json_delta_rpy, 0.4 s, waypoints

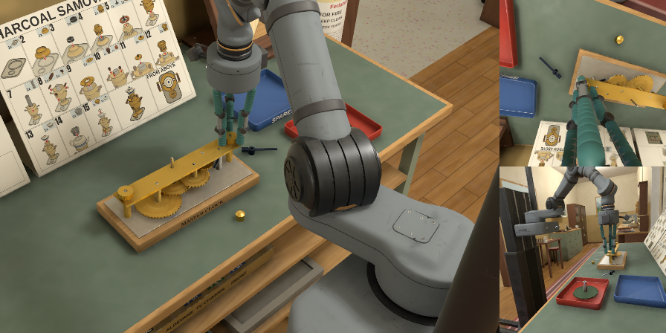R 593 -154 98, 0 0 -100, -83 56 0, 25. Base. Camera -181 618 1017, 50 -54 -67, -70 -71 5

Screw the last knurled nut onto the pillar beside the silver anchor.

{"arm": {"position": {"x": 0.9, "y": 0.0, "z": -0.1}, "rotation": {"roll": 0.0, "pitch": 0.0, "yaw": -54.1}, "grip": 0.15}, "base": {"forward": 0.0, "left": 0.1, "turn_left": 0.0}}
